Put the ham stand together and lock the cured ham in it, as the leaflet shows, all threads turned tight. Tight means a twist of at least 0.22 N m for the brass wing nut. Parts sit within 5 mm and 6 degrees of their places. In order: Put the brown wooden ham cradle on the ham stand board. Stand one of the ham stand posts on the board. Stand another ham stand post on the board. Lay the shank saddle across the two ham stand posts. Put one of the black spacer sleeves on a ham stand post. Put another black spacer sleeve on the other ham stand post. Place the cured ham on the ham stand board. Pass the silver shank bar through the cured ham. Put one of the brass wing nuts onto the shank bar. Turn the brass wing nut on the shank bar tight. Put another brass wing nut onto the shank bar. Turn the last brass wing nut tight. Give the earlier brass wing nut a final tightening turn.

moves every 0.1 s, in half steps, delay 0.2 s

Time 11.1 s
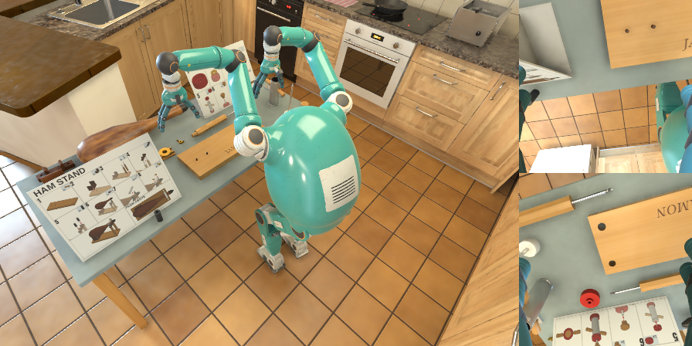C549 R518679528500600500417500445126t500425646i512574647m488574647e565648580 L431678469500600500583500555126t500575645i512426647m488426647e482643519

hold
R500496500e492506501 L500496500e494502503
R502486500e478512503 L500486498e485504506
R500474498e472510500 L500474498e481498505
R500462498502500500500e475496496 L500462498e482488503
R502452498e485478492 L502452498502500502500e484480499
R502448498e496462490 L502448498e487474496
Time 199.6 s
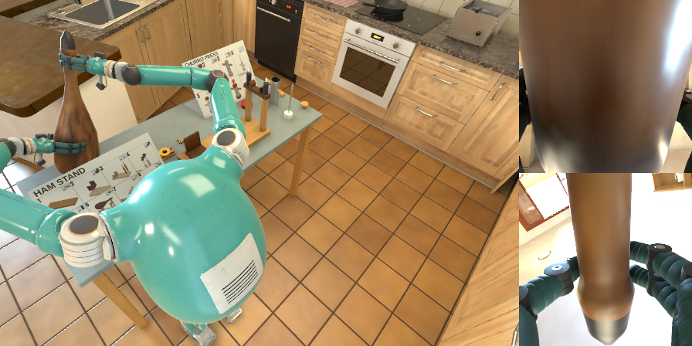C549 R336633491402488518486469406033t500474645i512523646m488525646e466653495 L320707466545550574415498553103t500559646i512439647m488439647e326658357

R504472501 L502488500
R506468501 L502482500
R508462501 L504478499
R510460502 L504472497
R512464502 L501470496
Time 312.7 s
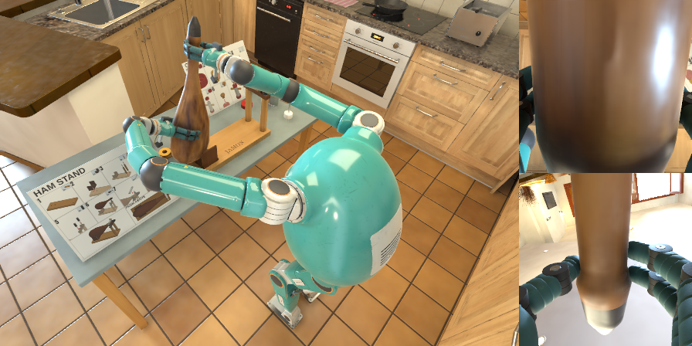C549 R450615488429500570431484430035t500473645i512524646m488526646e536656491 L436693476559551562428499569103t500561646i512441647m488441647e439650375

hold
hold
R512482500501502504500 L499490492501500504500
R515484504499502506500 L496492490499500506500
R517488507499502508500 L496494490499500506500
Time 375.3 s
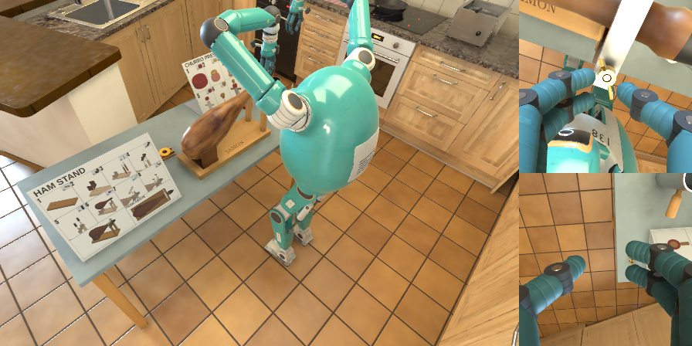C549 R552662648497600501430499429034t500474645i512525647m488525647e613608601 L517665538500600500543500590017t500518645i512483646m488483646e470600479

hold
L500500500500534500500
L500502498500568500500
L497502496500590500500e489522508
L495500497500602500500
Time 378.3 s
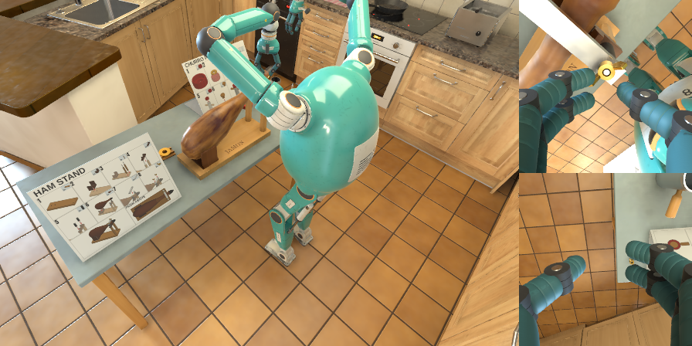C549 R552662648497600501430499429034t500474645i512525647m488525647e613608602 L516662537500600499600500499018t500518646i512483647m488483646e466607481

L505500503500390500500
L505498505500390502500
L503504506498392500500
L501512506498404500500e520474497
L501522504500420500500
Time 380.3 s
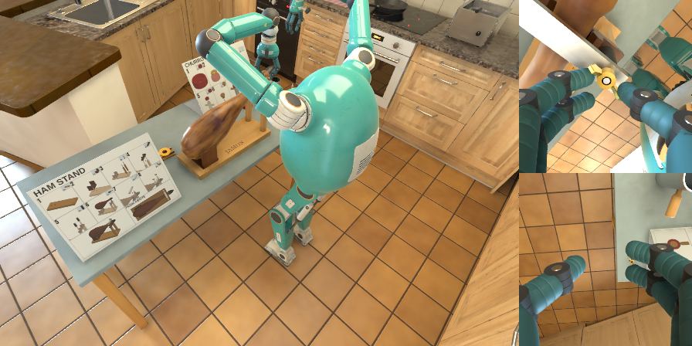C549 R553662648497600501430499429034t500474645i512525647m488525647e613608601 L515666537499600500593501463018t500519645i512483646m488483646e464613482

L497500505500610500500
L499500504500610500500
L499500504500608498500i500502500e496526511
L499500504500598498500
L499500504500576500500
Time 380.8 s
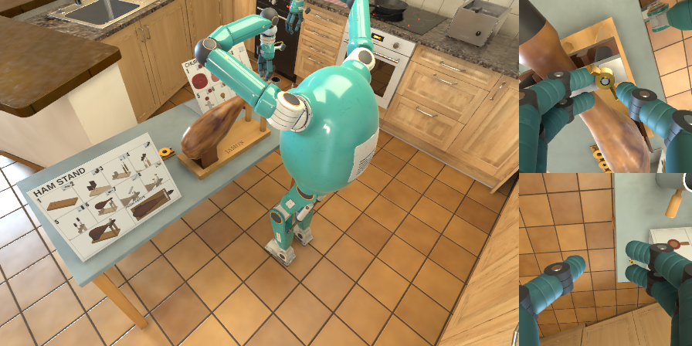C549 R552662648497600501430499429034t500474645i512525647m488525647e613608601 L514666538499600500525500403018t500518646i512482647m488483646e462619485

L500492502500514500500
L500482498500450500500t500500499
L499478496500414502500e505460483
L501480494500396502500t500501500i500499500e507456481
L503488493500390500500i500499500e507462483
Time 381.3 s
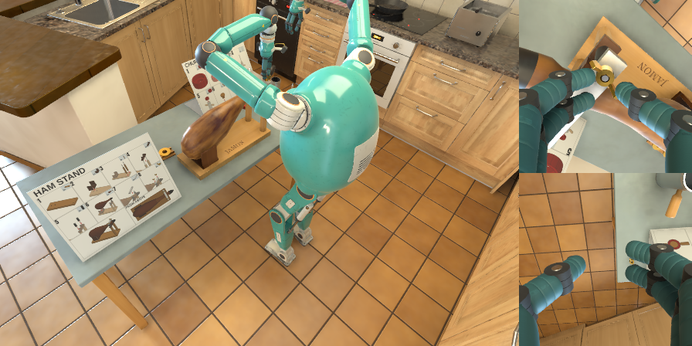C549 R552662648497600501430499429034t500474645i512525647m488525647e613608601 L514664538500600500491500400016t500517645i512484647m488483646e462621486

L503496495500388500500e508468485
L504498497500390500500
L506498497498390500500
L506502497498390500500e512466488
L506500499500388502500
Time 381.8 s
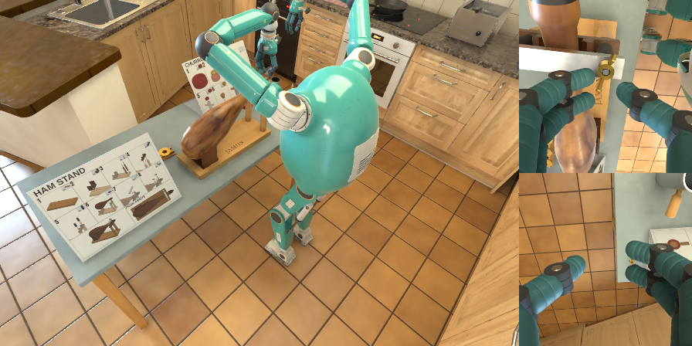C549 R552662648497600501430499429034t500474645i512525647m488525647e613608601 L515661537500600500586500449017t500518645i512483647m488483646e465610481

L506498501500388502500
L506498501500390500500
L504500501498390500500e521466491
L505500503498390502500
L505500505500388502500
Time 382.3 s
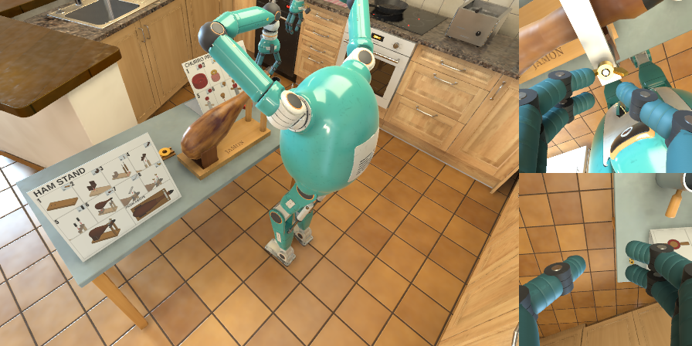C549 R552662648497600501430499429034t500474645i512525647m488525647e613608601 L517662537500600500587500549017t500518645i512483647m488483646e469600479

L503504506500392500500
L501512504500404500500e522474497
L501520504498420500500e520476497
L500520502500454500500e508492501
L500516500
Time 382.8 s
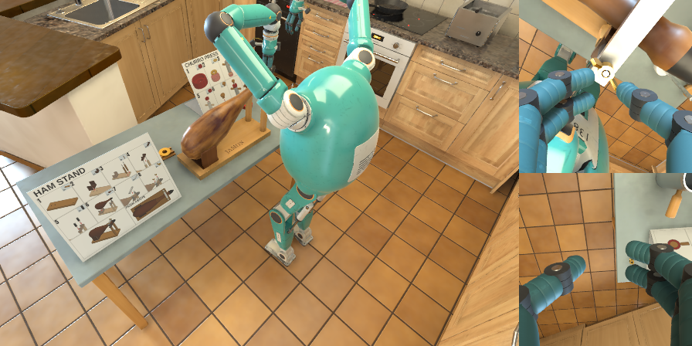C549 R552662648497600501430499429034t500474645i512525647m488525647e613608601 L517663538500600500515500599017t500518645i512483647m488483646e474594477

L500510498
hold
hold
hold
hold
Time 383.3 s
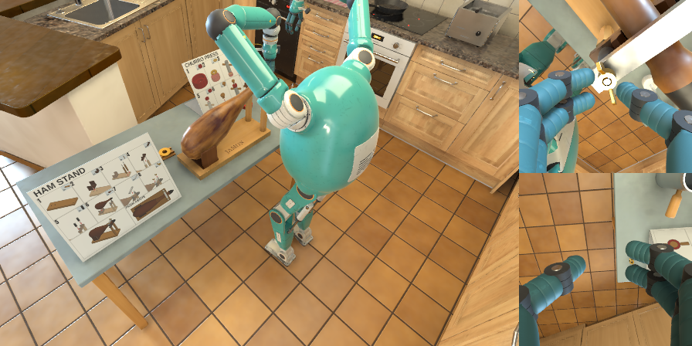C549 R552662648497600501430499429034t500474645i512525647m488525647e613608601 L517666538500600500495500600017t500518645i512483647m488483646e475593478

L500500500500532500500
L498498498500564500500
L497500496500588500500
L497500496500602498500e479528505
L495500497500606498500
L495500497502608500500i500501500
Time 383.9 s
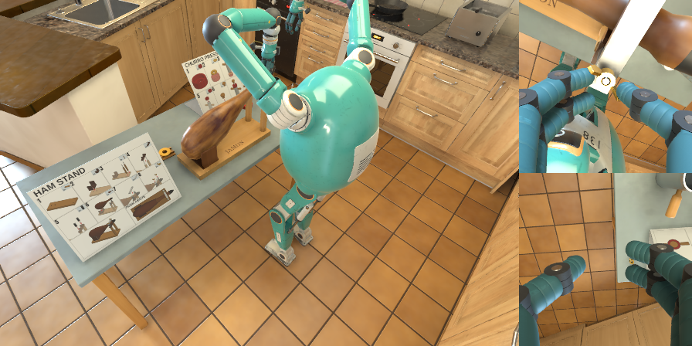C549 R552662648497600501430499429034t500474645i512525647m488525647e613608601 L517666538500600500554500584018t500518645i512482647m488483646e471599479

L495500497502608500500e481530505
L493502497500608498500
L494502499500608498500
L494500501502608500500e487528508
L494500501502608500500
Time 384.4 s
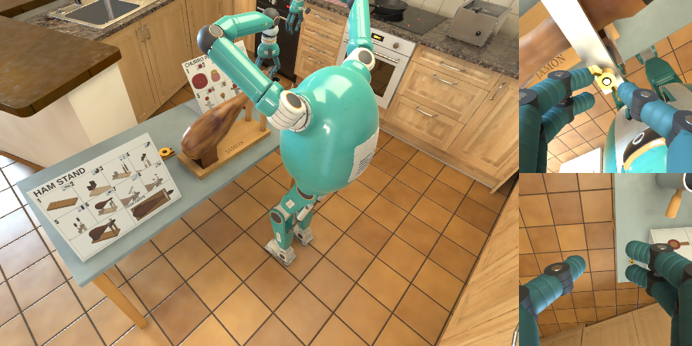C549 R553662648497600501430499429034t500474645i512525647m488525647e613608601 L516666537500600499600500508019t500519646i512483647m488483646e466606480

L494502501500608500500t500498500i500501499
L494502503500608498500e491528509
L495500505500608498500i500502499
L497500505500608500500
L499502504500606500500t500498499i500501500
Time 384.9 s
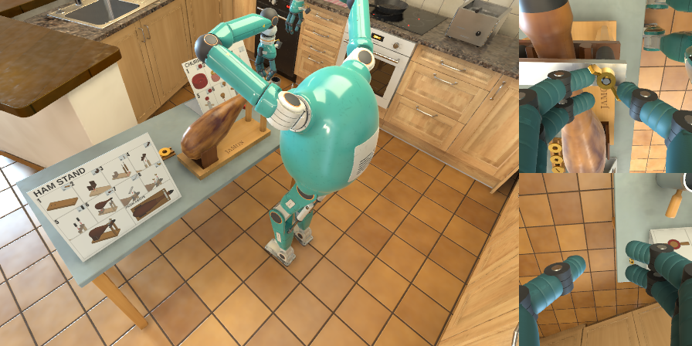C549 R553662648497600501430499429034t500474645i512525647m488525647e613608602 L514666538500600500559500419018t500519646i512483646m488483646e463614483

L499502504502596498500e497522509
L499500504500572498500
L500490500500512500500
L500482498500450500500
L499476496500414502500i500501500
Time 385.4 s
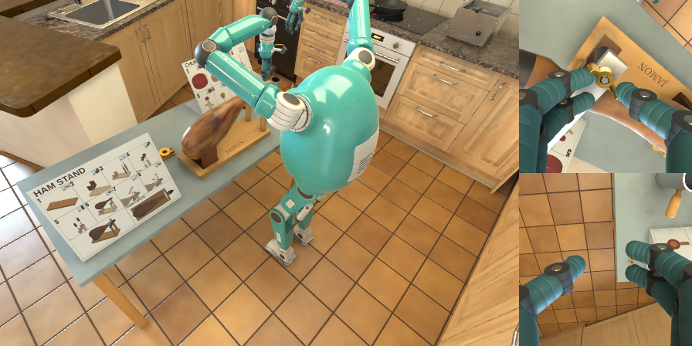C549 R552662648497600501430499429034t500474645i512525647m488525647e613608601 L514666539500600499483499401017t500518645i512483647m488483646e462621486

L501480496498398502500t500501500e510460486
L503488495498390500500i500499500e510460484
L505496495500388500500e510464484
L505500495500390502500
L504500497500390502500
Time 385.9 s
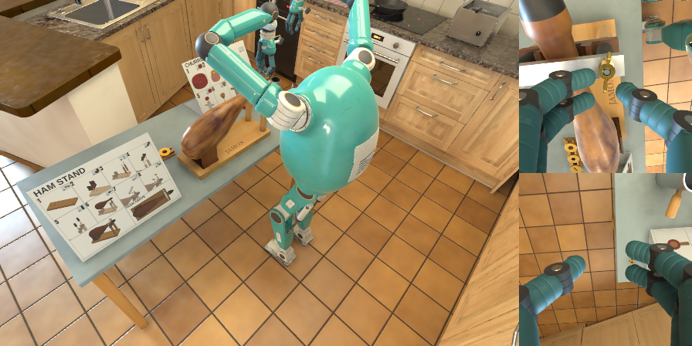C549 R552662648497600501430499429034t500474645i512525647m488525647e613608601 L515662538500600499565499424017t500518645i512483646m488483646e464612483

L506500499498390500500
L506500499498390500500e516464487
L506500501500390502500
L506498501500388502500
L504500501498388500500
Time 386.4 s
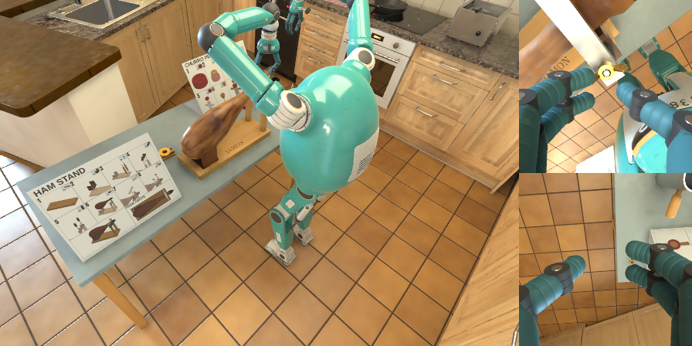C549 R552662648497600501430499429034t500474645i512525647m488525647e613608601 L516662537500600500596500528018t500518645i512483646m488483646e468602479

L503500504498390500500e523466490
L503500506500388502500
L503500506500392502500
L503512506498404500500
L501522504498422500500e518482501
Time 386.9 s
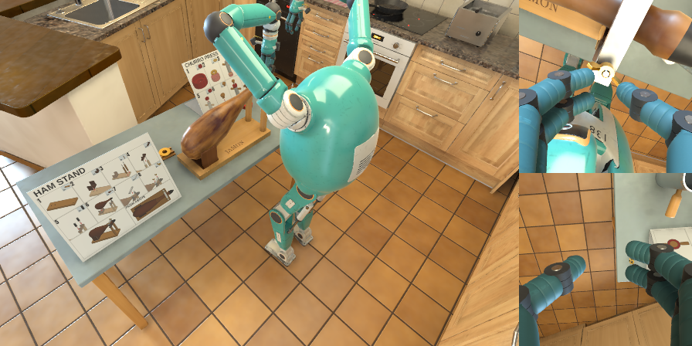C549 R552662648497600501430499429034t500474645i512525647m488525647e613608601 L517662538500600500533500594018t500518645i512483646m488483646e473595477

L500522502500454500500
L500516500500490502500
L500508498500530500500
L499504496500564500500
L497500494502590500500
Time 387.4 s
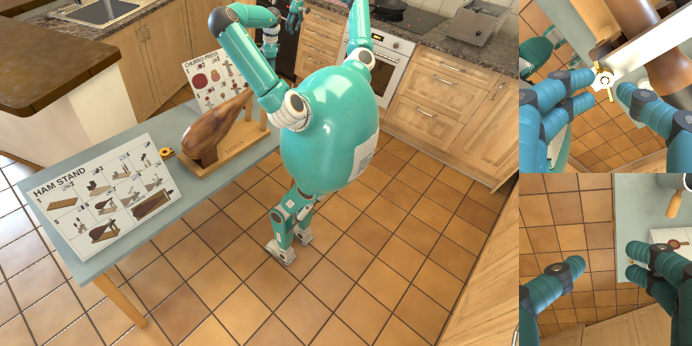C549 R552662648497600501430499429034t500474645i512525647m488525647e613608601 L517666539499600499491500600018t500518645i512483646m488483646e477591477

L497500494502604498500e477530506
L497500496500610498500i500501500
L495500497500612500500t500499500
L493500497502612500500e481530505
L493502497502612498500
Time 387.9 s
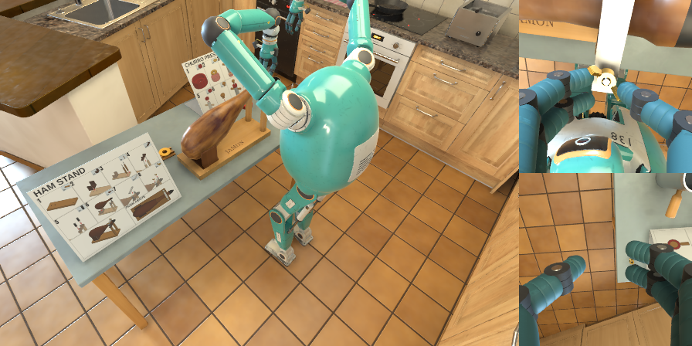C549 R552662648497600501430499429034t500474645i512525647m488525647e613608601 L516666537499600499579501561019t500519645i512482647m488483646e469601479

L494502499500610498500
L494502499500612498500t500498500i500502500e485532508
L494500501502610498500
L494500501502610500500i500501500
L494502503500612500500t500497499e490530514
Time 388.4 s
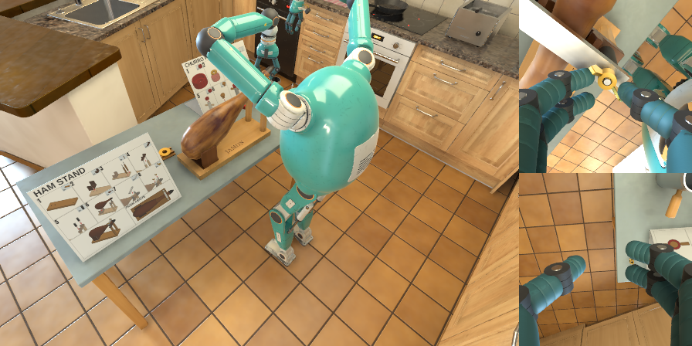C549 R552662649497600501430499429034t500474645i512525647m488525647e613608601 L515666537500600500596500472019t500519646i512483647m488483646e465608481

L497502505500610500500
L497500505500612498500
L497500505500610498500e496528511
L499502504502598498500
L501498504502574500500
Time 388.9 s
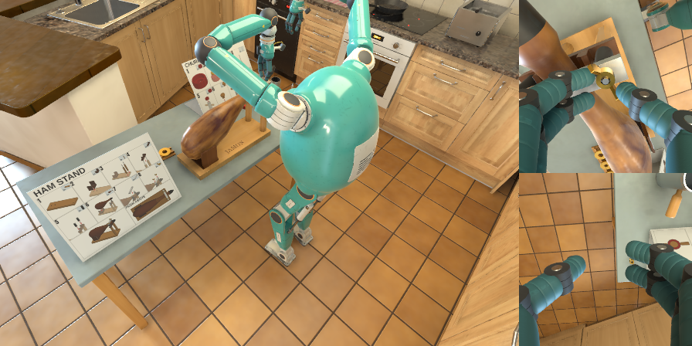C549 R553662648497600501430499429034t500474645i512525647m488525647e613608601 L514666538500600499523499403017t500518646i512483647m488483646e462617484

L500492502500514500500i500500499
L500482498498452500500
L499478496498414502500e508460487
L501480496500396502500t500501500e509456482
L503488495500390502500e507462483
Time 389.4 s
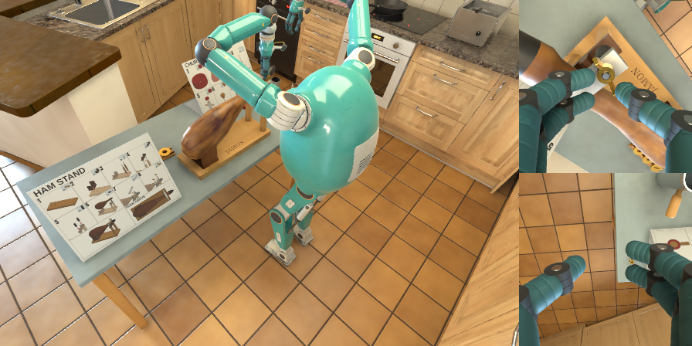C549 R552662648497600501430499429034t500474645i512525647m488525647e613608601 L514663538500600499518499402016t500517645i512483646m488483646e463616484

L503494495500388500500e510466484
L503500495498390500500
L506498497500388502500i500500501
L506500499500390502500e514466488
L506500499498390500500
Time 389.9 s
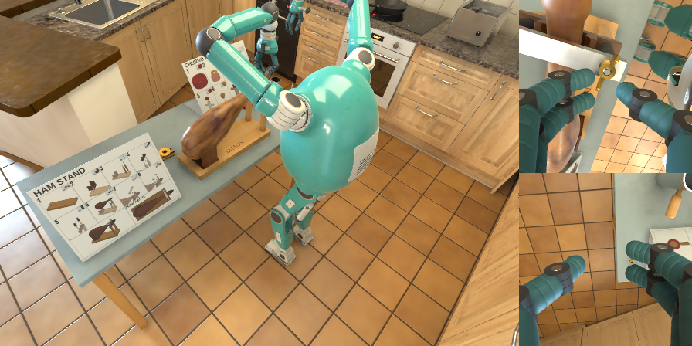C549 R552662648497600501430499429034t500474645i512525647m488525647e613608601 L515662537500600499590500457017t500518645i512483646m488483646e465608481

L506500499498390500500
L506500501500390502500e520464489
L505500503500390502500
L505500503500388500500
L505500505498388500500e527466494
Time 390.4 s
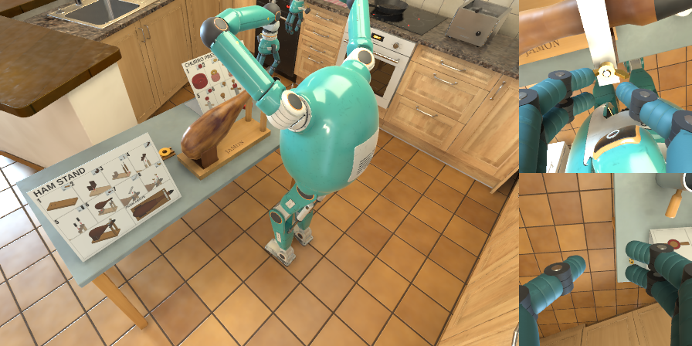C549 R552662648497600501430499429034t500474645i512525647m488525647e613608602 L516662537499600500576501565017t500518645i512483647m488483646e471597478

L503502506498392500500
L501510506500404502500
L501522504500422502500
L500522502500456500500
L500516500500486500500
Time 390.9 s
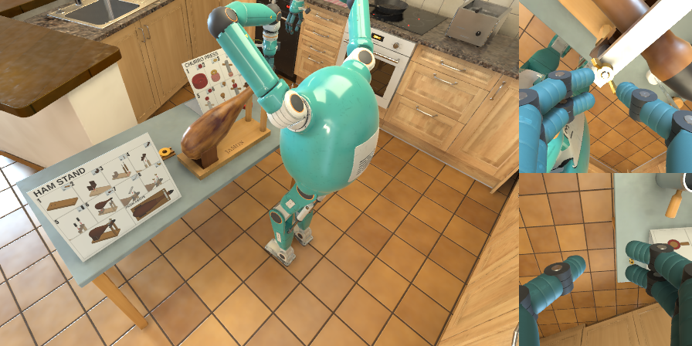C549 R553662648497600501430499429034t500474645i512525647m488525647e613608601 L517664539500600500499500600017t500518645i512483647m488483646e476591477

L500508498500498500500
L500502500
hold
hold
L500500498500532500500e496504501
L499500496500566500500
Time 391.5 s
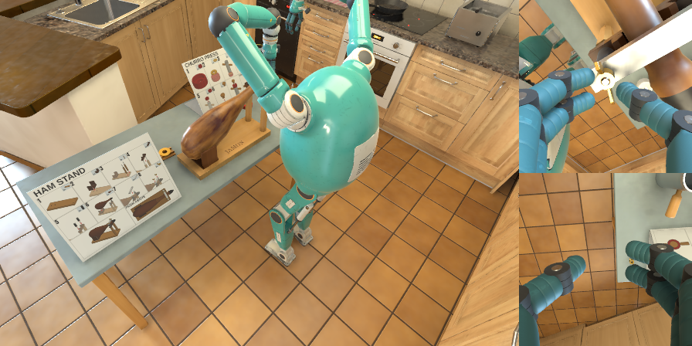C549 R552662648497600501430499429034t500474645i512525647m488525647e613608601 L517667539500600500486500599017t500518645i512483647m488483646e477591477

L499500496500590498500
L497500494502604498500
L495502495502608500500e476530504
L495502495502608500500i500501499
L497500496500610500500
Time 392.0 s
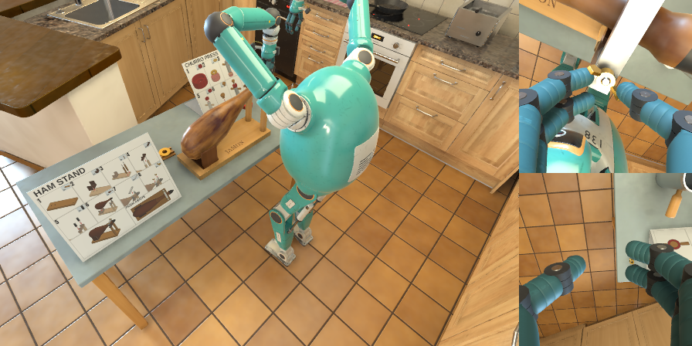C549 R552662648497600501430499429034t500474645i512525647m488525647e613608601 L517666538500600500547500588018t500518645i512482647m488483646e472596478

L496502499500610498500e481530507
L494500499500612498500
L494500499502610500500t500499500
L494502501502610500500t500498500i500502500
L494502501500610498500e487530508
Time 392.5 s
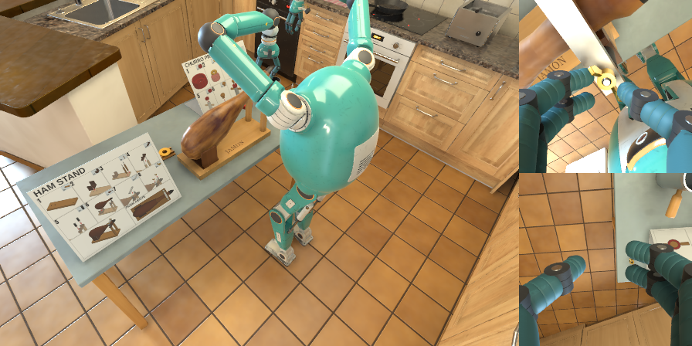C549 R552662649497600501430499429034t500474645i512525647m488525647e613608601 L516667537500600499600500504019t500519646i512482646m488483646e467605480

L494500503500610498500
L495500505502610500500
L497502505502610500500e492528511
L497500505500606500500t500498499
L499500504500596498500
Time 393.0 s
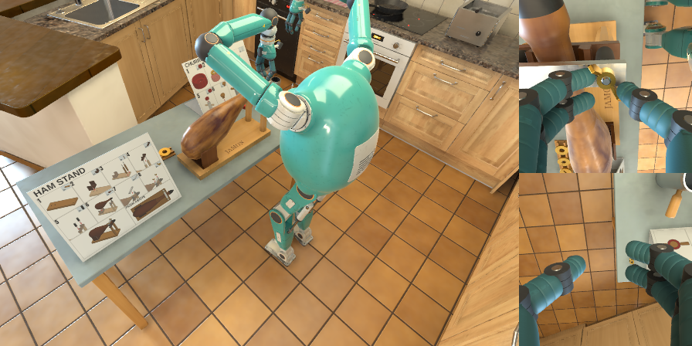C549 R552662648497600501430499429034t500474645i512525647m488525647e613608601 L514667538500600500545500411018t500518646i512483647m488483646e463615483

L499500504500574498500
L500490500500514500500
L500482498500452502500e507470491
L501478496500412502500i500500499e510458484
L501480496500396500500t500501500i500499500e509460482
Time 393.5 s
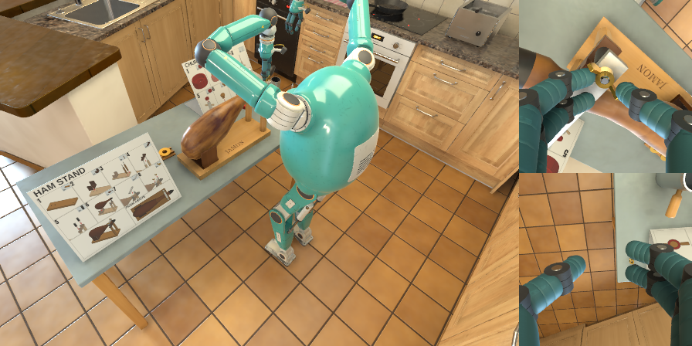C549 R552662648497600501430499429034t500474645i512525647m488525647e613608601 L514665538500600500496500400016t500517645i512484647m488483646e463617484

L503486495500392500500e512464484
L503496495498388500500e512468486
L506500497498390500500
L506502497498390500500
L506500497498388502500e514466488
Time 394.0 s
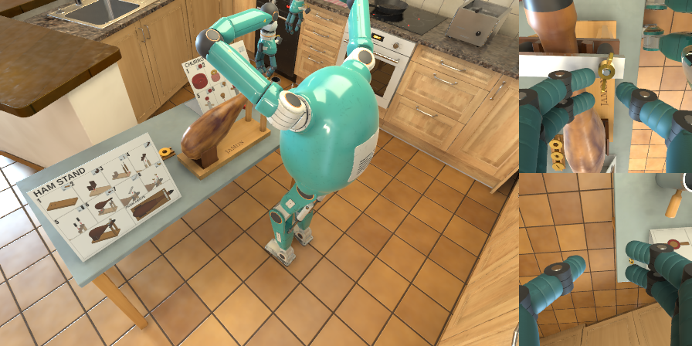C549 R552662648497600501430499429034t500474645i512525647m488525647e613608601 L515662537500600500575500434017t500518645i512483646m488483646e465608481

L506498499500390502500
L506500501500390502500
L504500501498388500500e523464490
L505500503498388500500
L505498505500390502500
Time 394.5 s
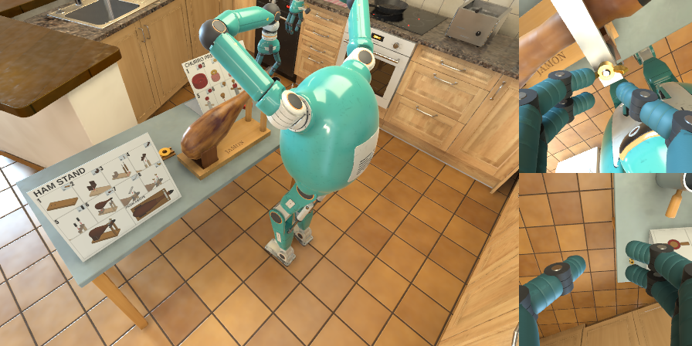C549 R552662648497600501430499429034t500474645i512525647m488525647e613608601 L516662537500600500591500542017t500518645i512483647m488483646e471598478

L503500506500390502500
L503502504498392500500e527466490
L501512504498404500500
L501520504500420502500
L500522502500454500500
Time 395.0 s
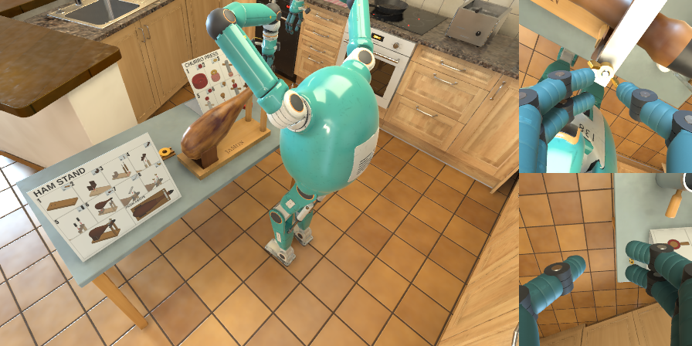C549 R552662648497600501430499429034t500474645i512525647m488525647e613608601 L517663538500600500512500599017t500518645i512483647m488483646e478590476

L500516500500490500500
L500508498500530500500
L500502498500564500500
L497502496500590500500e479524505
L497500494502604498500
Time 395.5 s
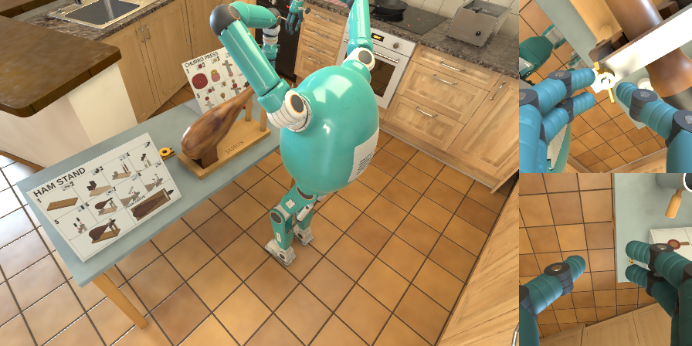C549 R552662648497600501430499429034t500474645i512525647m488525647e613608601 L517667538500600500499500600017t500518645i512483647m488483646e476592477

L497500494502610498500
L495502495502610500500i500501500e474532504
L495500497502610500500t500499500
L495500497500612500500
L494502499500612498500e481532507
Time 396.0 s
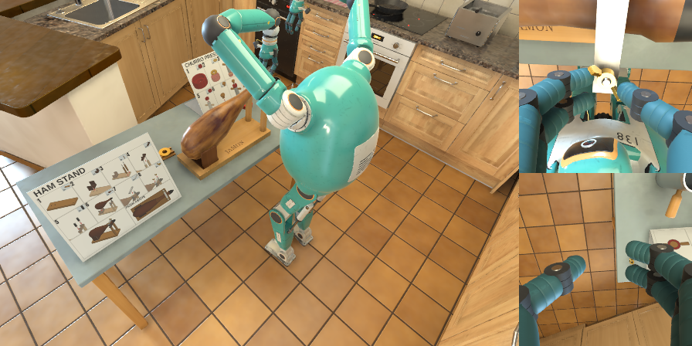C549 R552662648497600501430499429034t500474645i512525647m488525647e613608601 L516667537500600500583500556019t500519645i512482647m488483646e469600478

L494502501500612498500i500502499
L494500501502610500500t500498500
L494502501502610500500e485532508
L494502503500610498500
L494500503500610498500e490528512
